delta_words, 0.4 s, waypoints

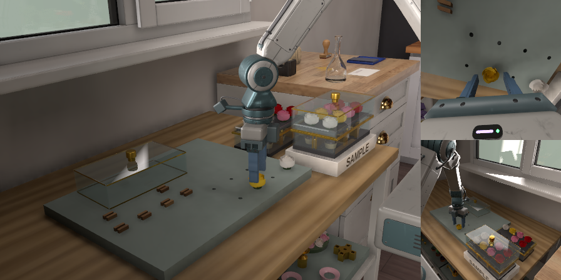R 92 416 897, 0 100 -1, 34 1 94, 56. Base. Camera 480, -1 35 94, 100 4 0

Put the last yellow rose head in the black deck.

R down 17 near 1 tipaway 0 B500500500
